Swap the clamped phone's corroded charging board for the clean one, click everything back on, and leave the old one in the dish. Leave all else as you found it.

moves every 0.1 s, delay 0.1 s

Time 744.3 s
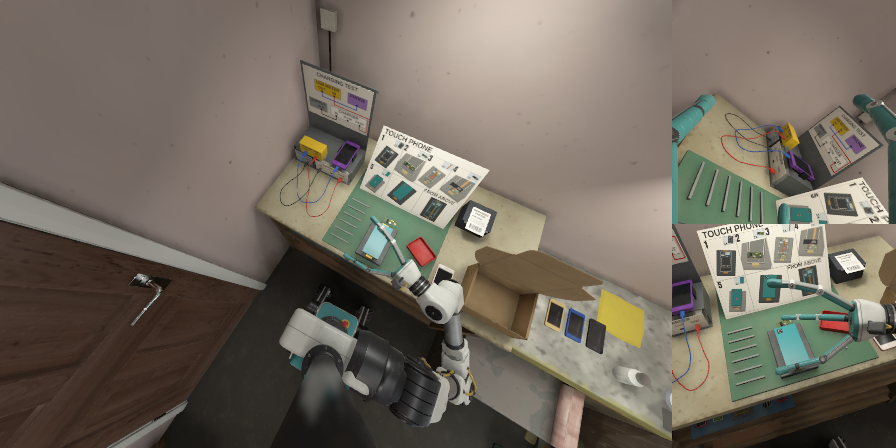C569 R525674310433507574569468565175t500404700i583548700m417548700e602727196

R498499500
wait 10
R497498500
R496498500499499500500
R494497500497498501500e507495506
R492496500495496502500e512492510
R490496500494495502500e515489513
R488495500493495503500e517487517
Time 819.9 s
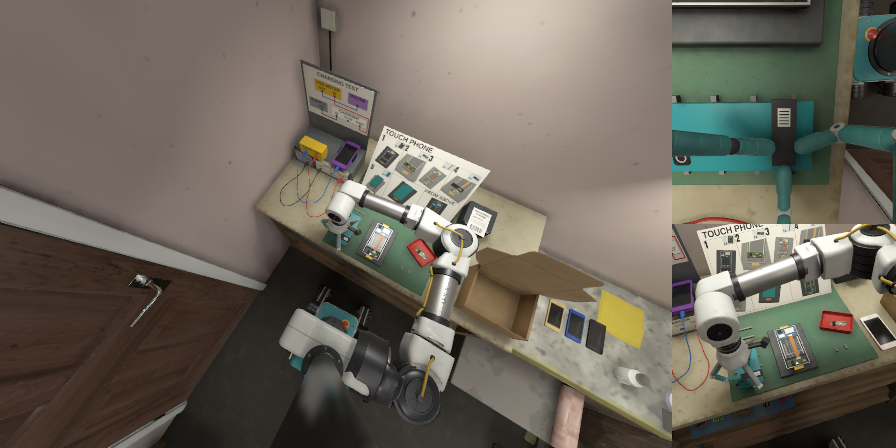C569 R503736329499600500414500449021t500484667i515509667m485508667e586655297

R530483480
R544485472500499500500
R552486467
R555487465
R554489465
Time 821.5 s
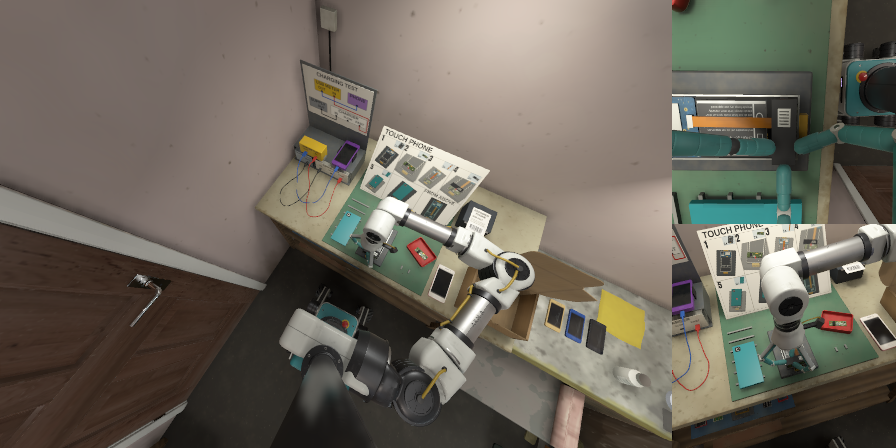C569 R533731311500600500414500448021t500484667i515509667m485508667e613652277

R499506499
R499506500
R499506500
R499507500
R499509500
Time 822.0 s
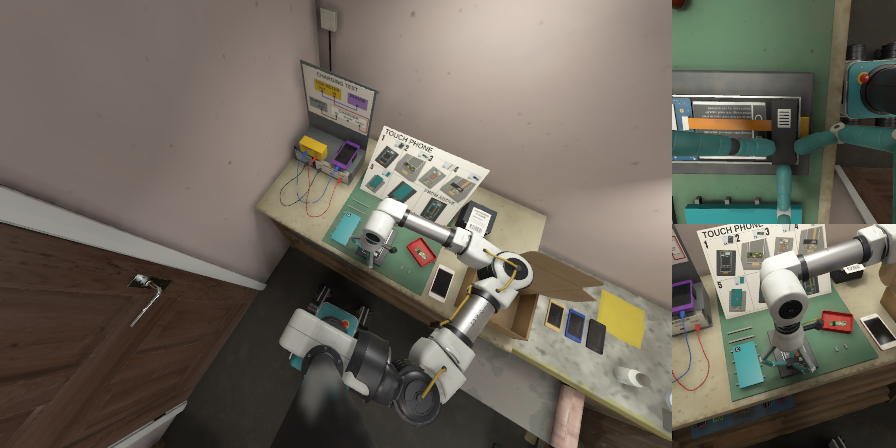C569 R533733312500600500415500448021t500484666i515510666m485509667e614653277

R499510500
R499512499e502504498
R500512499
R499499500
hold
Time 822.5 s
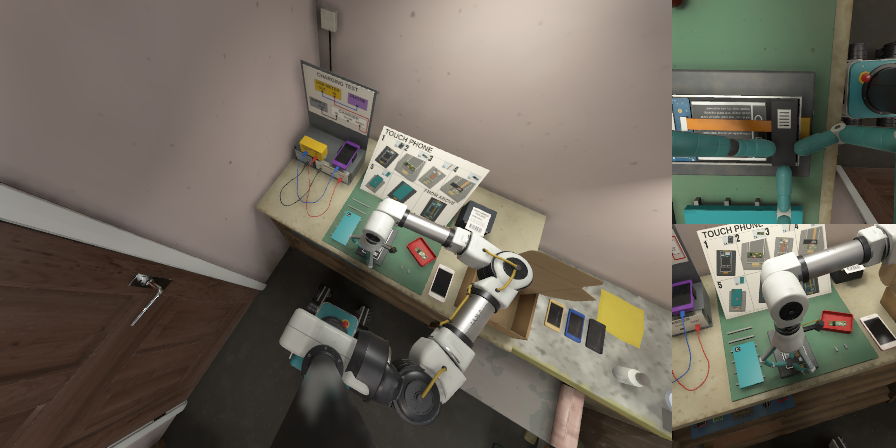C569 R533734312500600500415501448021t500484664i515510665m485509665e614653278

hold
hold
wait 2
R499499500
hold
hold
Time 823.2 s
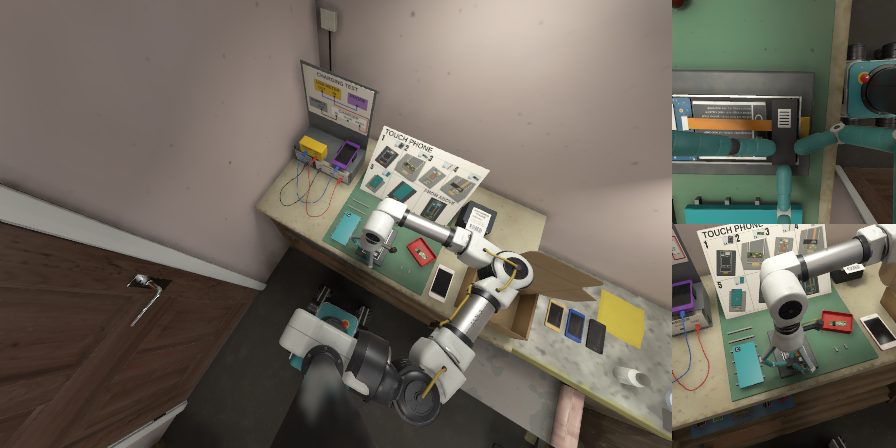C569 R533733312500600500415500448021t500484666i515510667m485509667e613653277

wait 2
Rt500501500i497497499m502499499
Rt500497501i501500500m498501500
Rt500494501i504501500m495503500
Rt500493502i505502501m495503501
Rt500495501i505502501
Rt500498500
R499494499i501500500
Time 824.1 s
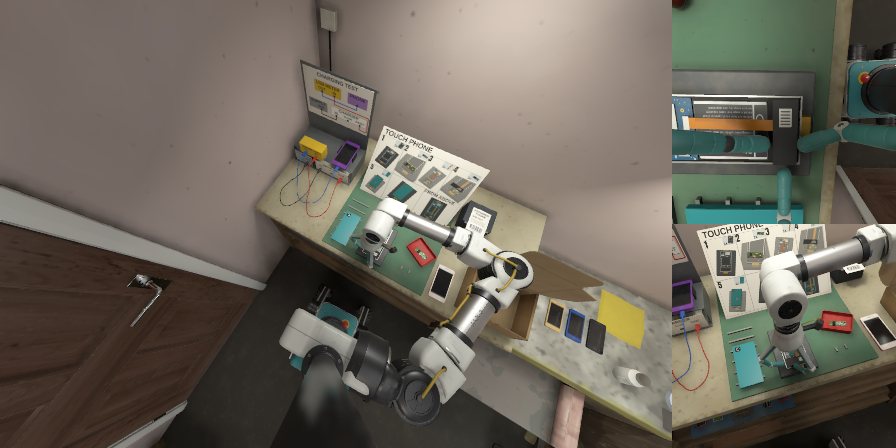C569 R533733312500600500415500448033t500477668i520512668m480511668e613653277

R499489499
R499482499
R499478499i499500500
R499478499
R499480499
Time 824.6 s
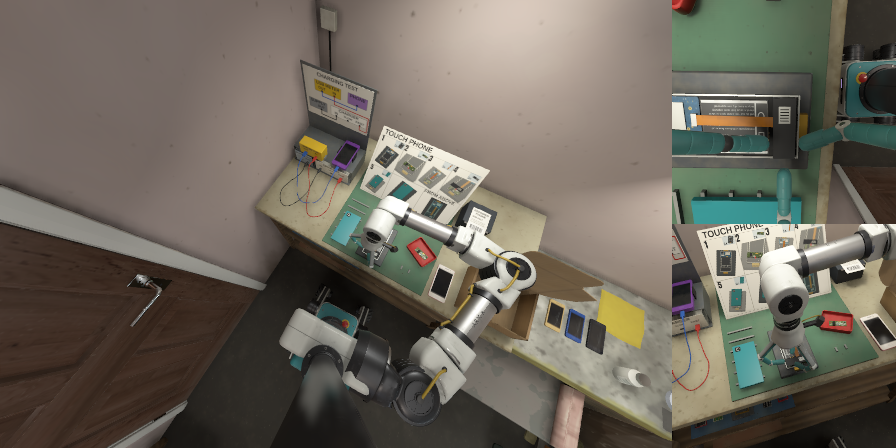C569 R533728312500600500415500448033t500477667i520512668m480511668e614650276

R499486499
hold
hold
hold
hold
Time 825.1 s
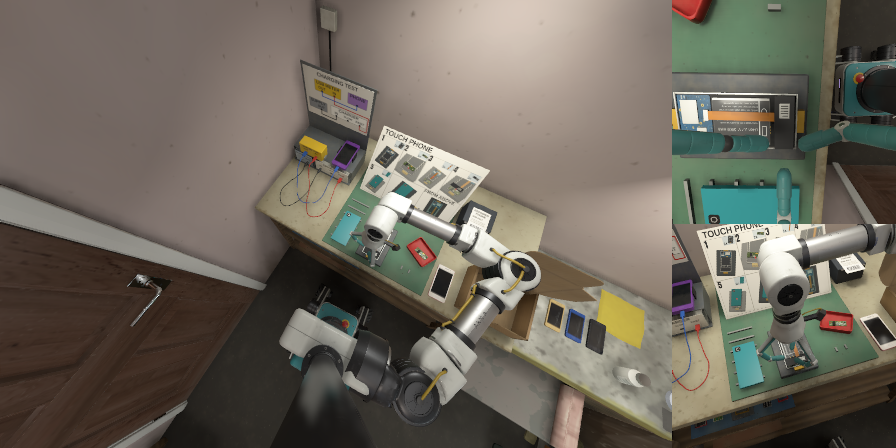C569 R533724311500600500415500448033t500477667i520512668m480511668e614648276

R495494506500497500500t500495500i505502500m495503500
R491490515500493500500t500490509i510505509m490505509
R483491531500487500500t500485524i514508524m486508524
R477497544500482500500t500490528i508505527m492505527
R473503554500478500500t500485521i513508521m487508521
R471507558501476500500t500488509i510506509m490506509
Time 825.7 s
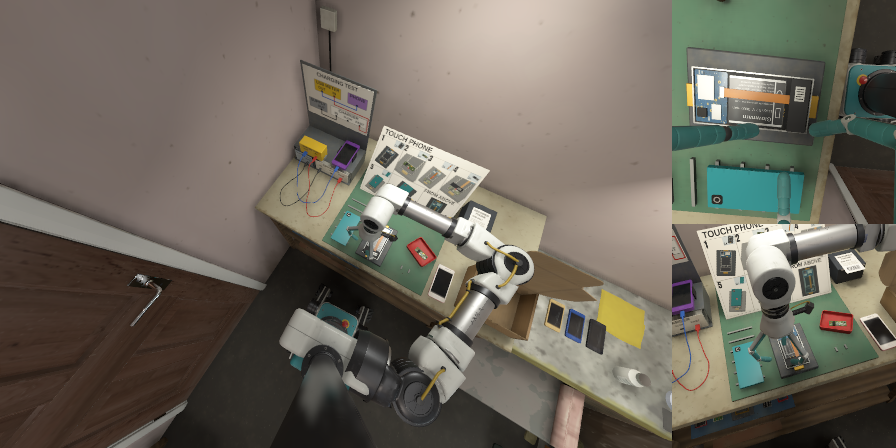C569 R528722321500600499423500436067t500460694i535520693m465520694e605648284

R470508559501476500500t500490503i509505504
R471509557501477500500
R476511547501481500500
R482512535501485500500
R489510519
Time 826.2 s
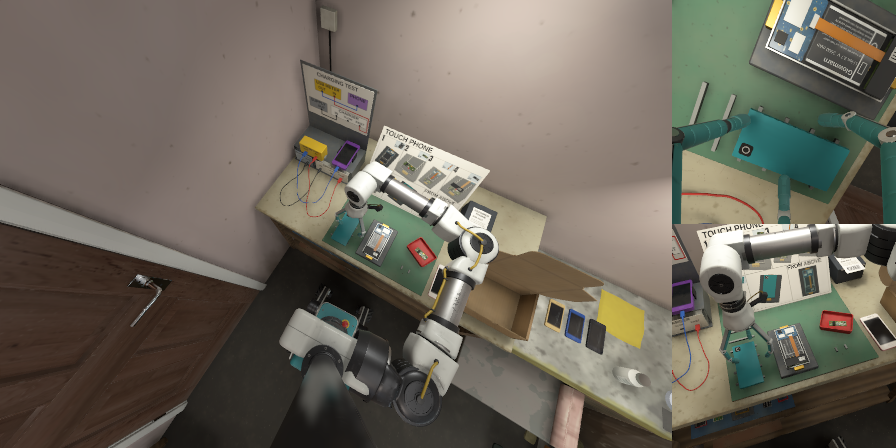C569 R518726343500600499446499416090t500449700i545526700m456526699e590651295

hold
R498502502
hold
hold
hold
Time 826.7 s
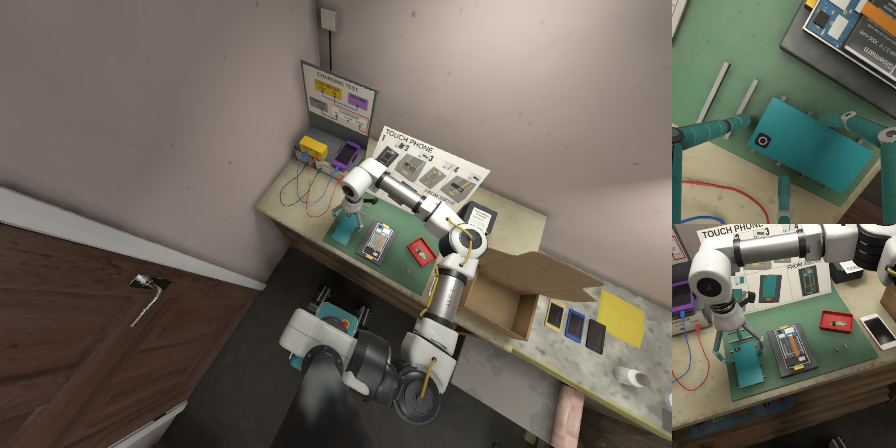C569 R516728347500600500451500413090t500449700i545526700m456526699e589652296

R498500499
R498502498
R499505498500499500500
R499506497
R499507498
R499506498
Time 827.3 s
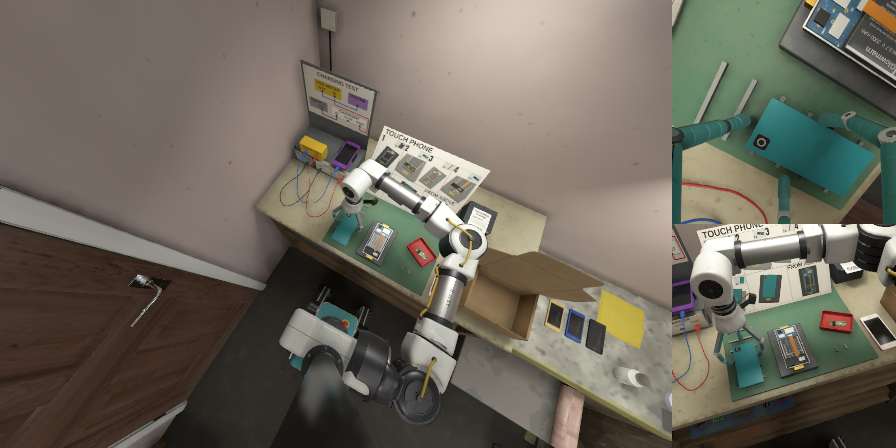C569 R516730346500600500451500413090t500449700i545526700m456526699e589653295

R499507499
R499505499
hold
R498501500
hold
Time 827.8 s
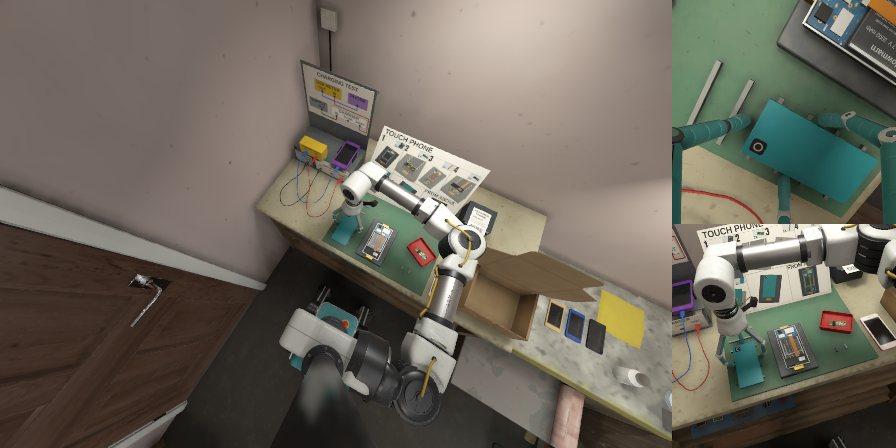C569 R516732346500600500452500413090t500449700i545526700m456526699e589654295

hold
hold
Rt500502500i498499500m502499501
Rt500505500i496498500m504497501
hold
Rt500505500i496498500m504497500
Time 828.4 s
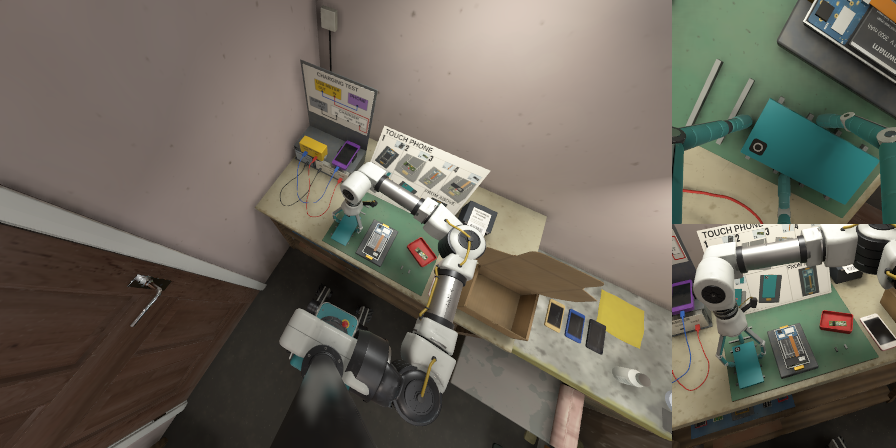C569 R516732346500600500451500413083t500453700i543525700m458524700e589654296

Rt500505499i500500499m500500499
Rt500505497
Rt500502499i496498499m504498499
Rt500504500i490495499m510495499
Rt500508500i485492498m515492498
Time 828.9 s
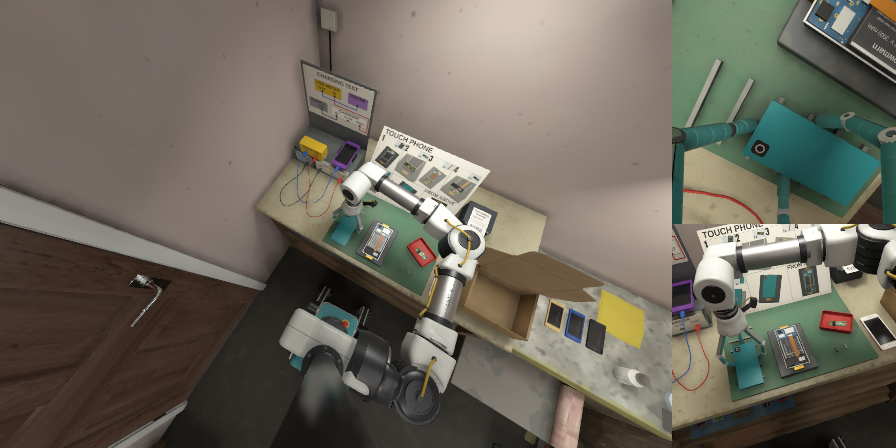C569 R516732346500600500452500413079t500457698i542524699m459522699e589654296

Rt500510499i485492498m516492498
hold
Rt500508499
Ri485493498m515493498
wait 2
R501492499
R505486497
R519480490
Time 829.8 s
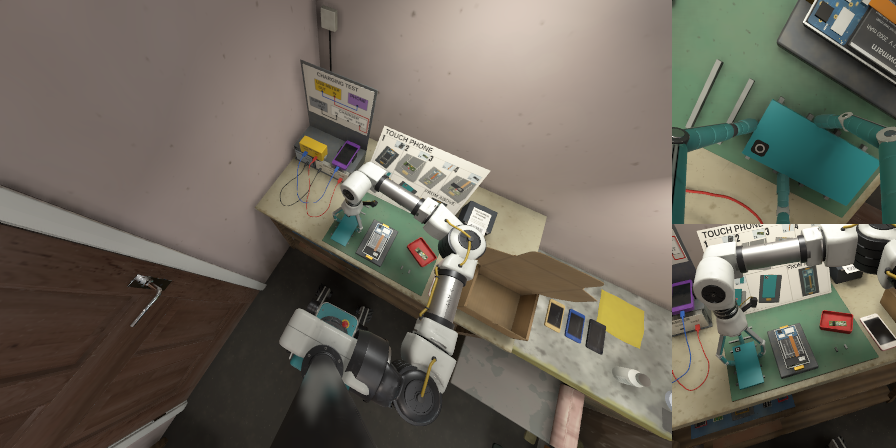C569 R517731346500600500452500413076t500459698i541523699m460522699e589653295

R535480482
R550480474i484494498m515494498
R559481470
R561481469500501500500e552489456
R560484470
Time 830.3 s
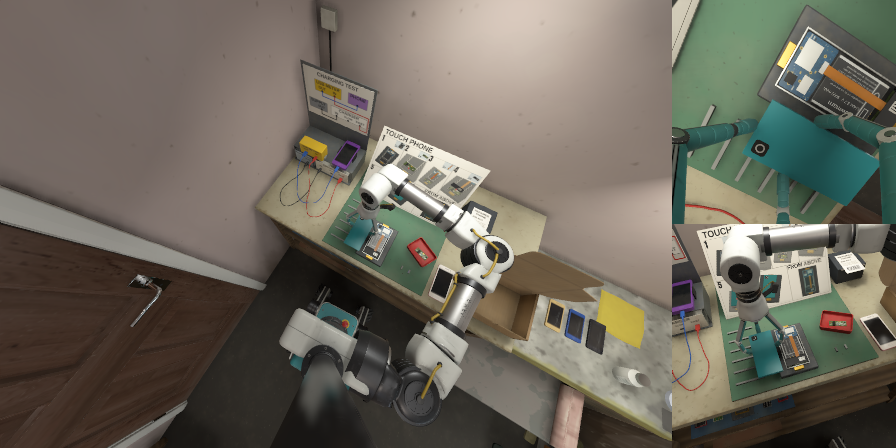C569 R535723337500600501451500413076t500459698i541523699m460522699e606649283

R548495475
R534506482
R518509490
hold
hold
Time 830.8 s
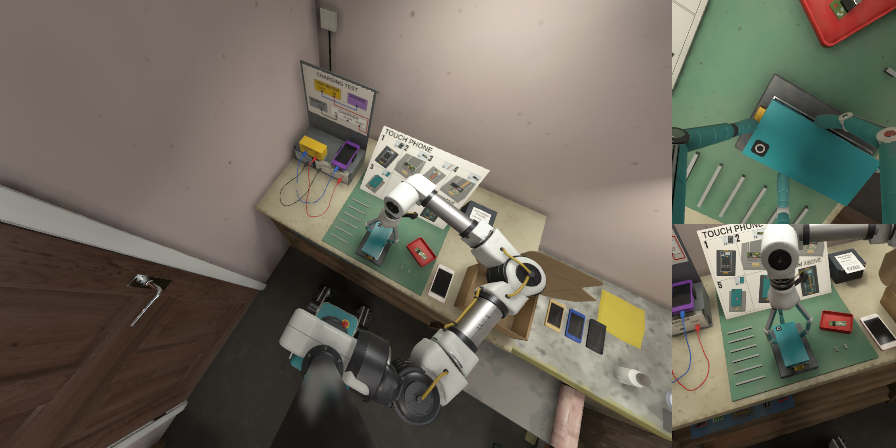C569 R549724331500600501451500413076t500459698i541523699m460522699e616649273

R499500499
hold
hold
R499502500m516495498
R499504500
R499507500
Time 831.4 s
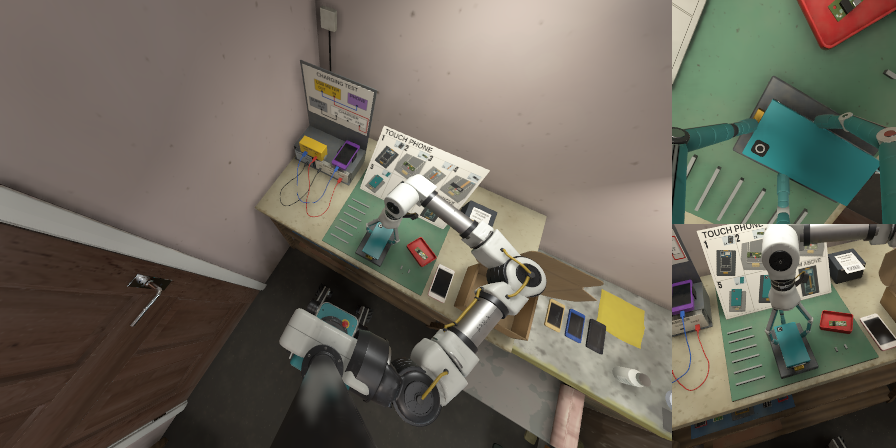C569 R549725331500600500451500413076t500460698i541523699m460522699e617649273

R499507500500499500500
hold
Ri483495498m516494498
R499500500
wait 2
Rt500503500i492497500m508497500
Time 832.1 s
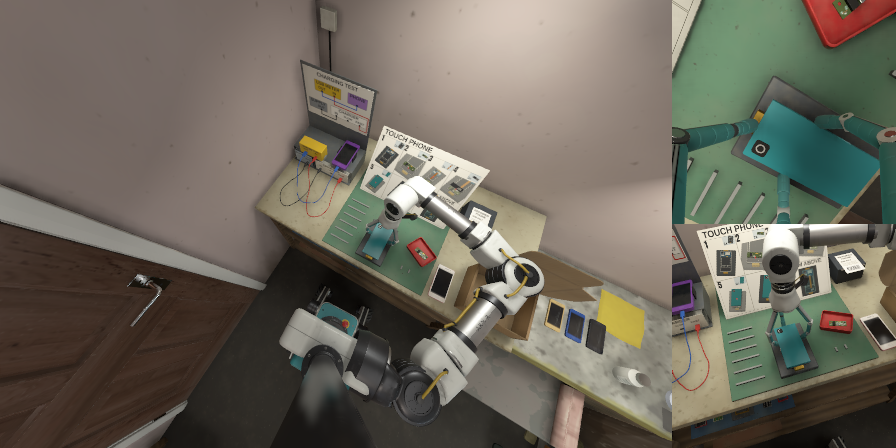C569 R549727331500600500452500413078t500459699i542524699m459523699e617651273

Rt500499500i500499500m500499500
Rt500499501i501500500m499500500
Rt500498501i501501500m499501500
Rt500498501i501501500m499501500
Rt500497500i502502500m498502500
Rt500489500i505503500m495504500
Ri504503500m496503500
Rt500494500i502501500m498501500
Ri498499500
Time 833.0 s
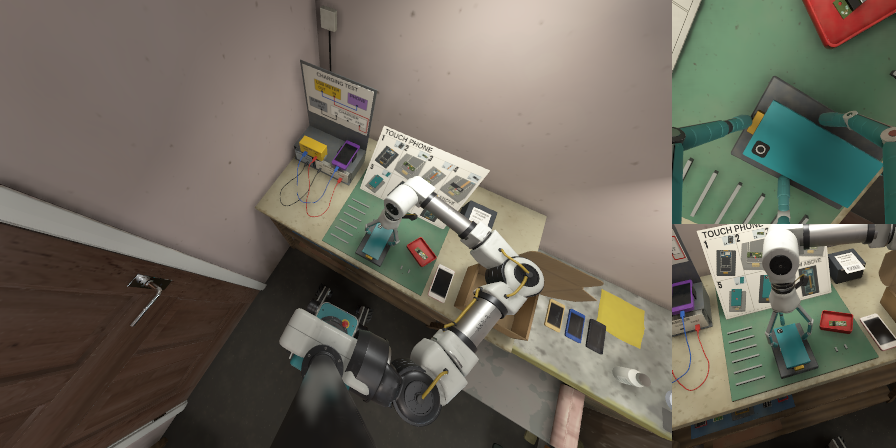C569 R549727331500600500452500413094t500448699i547527699m454526699e617651273

R498497499m501500500
R498493499
R498489500
R499486500
R499488500
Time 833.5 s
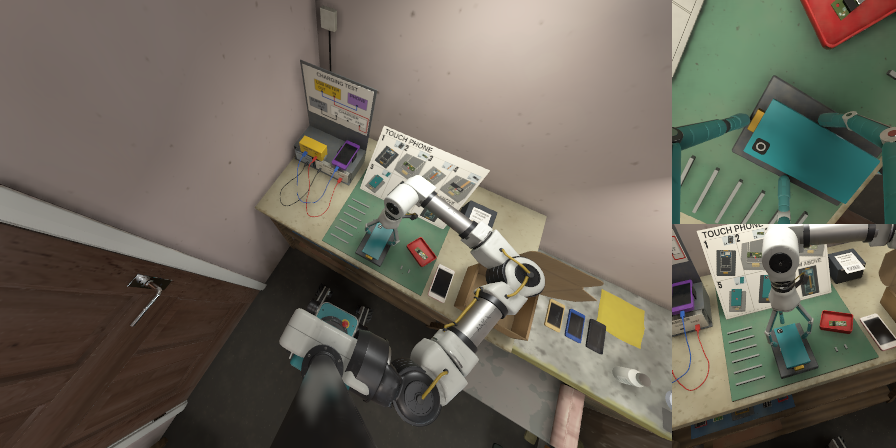C569 R549724331500600500452500413092t500448699i545526699m454526699e616649273

hold
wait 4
R498498499
hold
hold
R494498491t500506500i495497500m505497500
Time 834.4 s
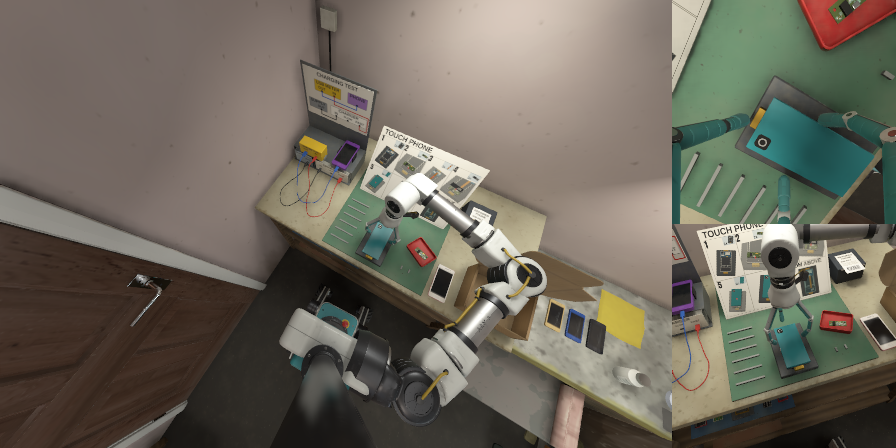C569 R549722331500600500451500413092t500448699i545526699m454526699e617649273

R489499482t500511496i490494496m510494497
R485500475t500512491i489494491m510494492
R485502475t500505500i494497501m506496500
R489502482t500508498i491495499m509495499
R493501490499500500500t500502499i498499499m502499499
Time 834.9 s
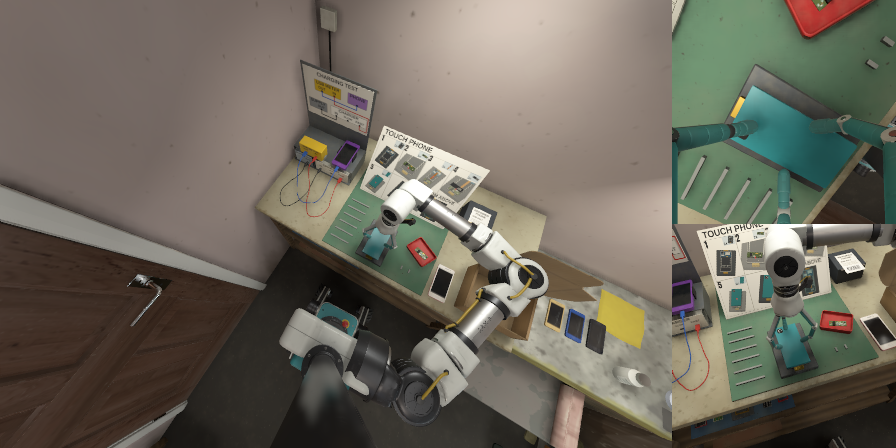C569 R545723323500600501452500413066t500460696i534519697m466519697e617649272

Rt500506496i494496495m506496496
Rt500506497i493496496m507496496
Rt500508498i491495497m510494497
Rt500496500i504503500m496503500
R499500499t500497500i503502500m497502500
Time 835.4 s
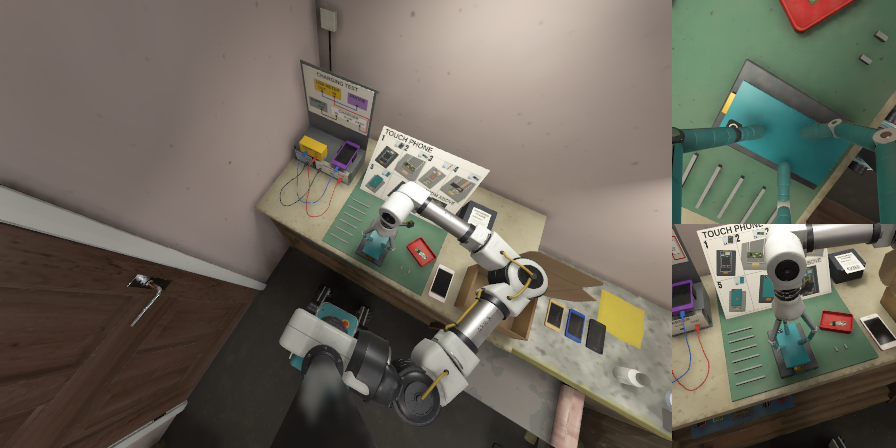C569 R544723322500600500452500413044t500469691i523514690m476513691e617649272

R499503500t500501499i499499499m501500499
R499505500t500507497i493495497m508496497
R499506500t500505498
R499506500t500492499i510506500m490505499
R499507499
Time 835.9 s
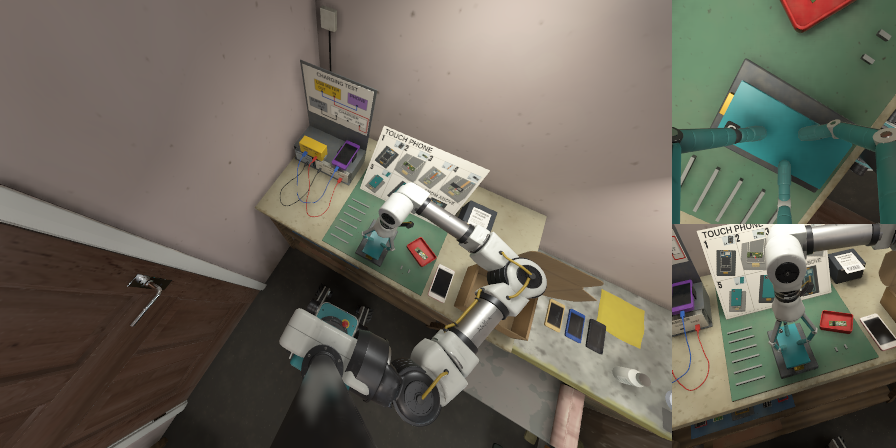C569 R544725322500600500452499413042t500470689i523513689m477514689e617650272

R499507499
R499507500i503502500
R499508500t500499500i502501500
R499510500500500499500m498502500
R499512500t500498501
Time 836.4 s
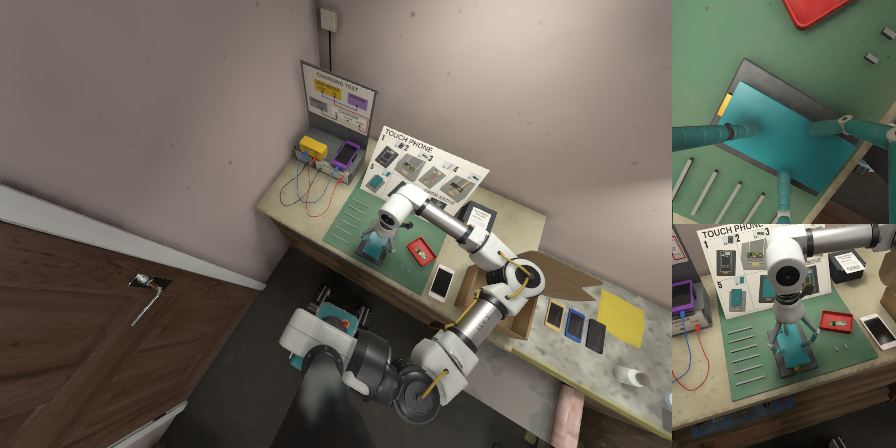C569 R544727323500600500451500413061t500463688i532519688m468518688e617651273

R500514500i502501501m497502501
R500516499t500497501i503501502
R500517499i503501502
R499500501500500500500t500496502i503501503m496501503
R499500500499500500500
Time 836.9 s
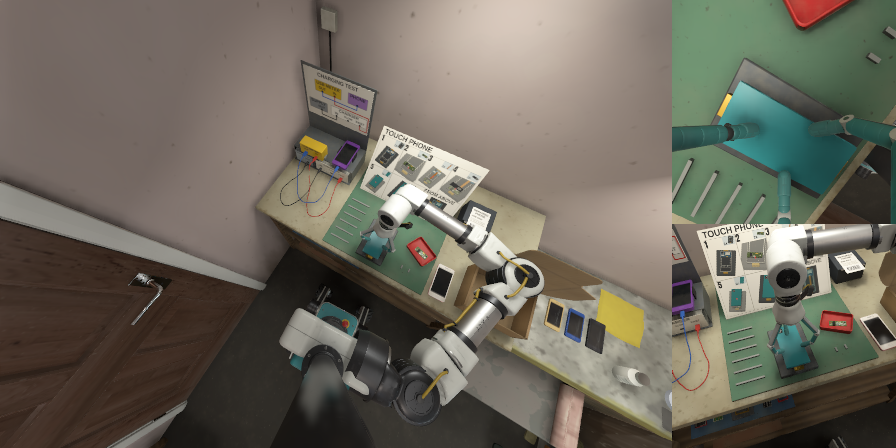C569 R545727324500600501451501413061t500463688i532519687m468519687e618651274

Rm495502504
R499501499i504501503
Rt500497501
Ri504502502m495502502
Rt500498502i505502503m494502503
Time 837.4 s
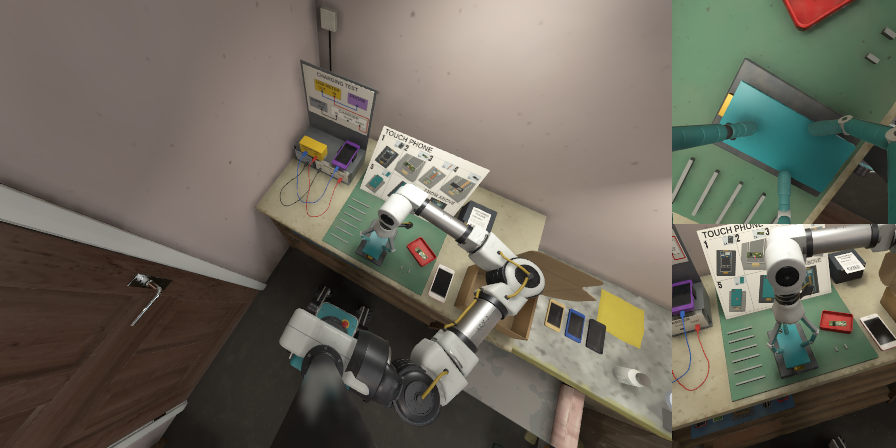C569 R544726323500600500451500413064t500460690i532519690m467519689e617651273

R499497498t500492512i511506513m488505513
R499488498t500488512i518509513m481509513
R499475497503500500500t500483509i524513510m477513510
R500463497508500499500t500481502i528516503m481512502
R499449495517500499500t500484498i517510498m491506497
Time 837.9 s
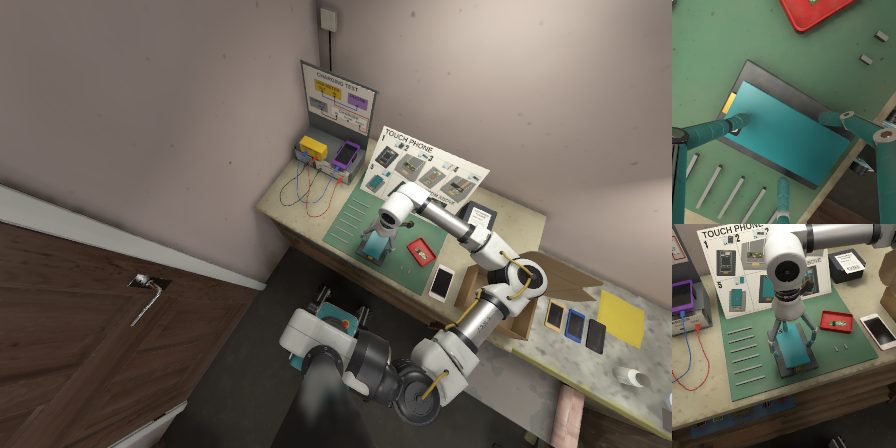C569 R544720322500600503451502413111t500442702i556532703m444531703e618648271

R499445493525500499500t500491498i504503497m498502497
R498449492531500499500t500497498i497499498
R498453493533500500500i496498499
R498459493530500499500e517480466
R498467495524500499500
